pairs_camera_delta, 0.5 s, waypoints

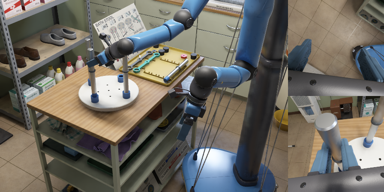R -249 -158 1667, -75 25 61, 44 -50 75, 24. L 141 121 1281, -29 83 48, 17 -45 88, 94. Base. Camera 1047, -1 -83 -56

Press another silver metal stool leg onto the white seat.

R: position x=+0 y=+3 z=+4 rotation rx=+0.4 ry=+0.0 rz=+0.0 grip=-24 | L: position x=+0 y=+0 z=+0 | base forward=+0 left=+0 turn_left=+0.0
